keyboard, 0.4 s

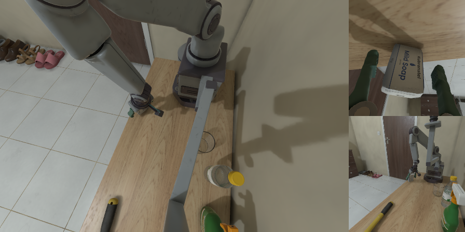R -154 471 259, -28 92 28, -71 0 -70, 100. Camera 953, 0 91 41, 100 0 0

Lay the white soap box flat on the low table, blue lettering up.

> a3 f10 w3 i3 q2 j2
